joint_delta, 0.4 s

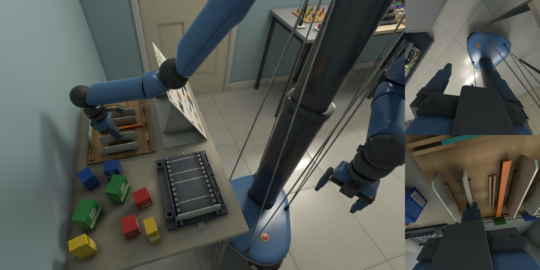R joints 44 29 54 -3 -98 -10, 401 -543 58, -23 16 -96, -56 -83 0, 2. L joints 6 -49 144 0 -96 -6, 151 223 153, 0 0 -100, 0 -100 0, 94. Torso joints 845. Base. Camera 645 98 762, -51 -41 -76, -65 76 3

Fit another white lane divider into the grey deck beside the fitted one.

R454473663489391311498 L501501500500499499500 B500500500
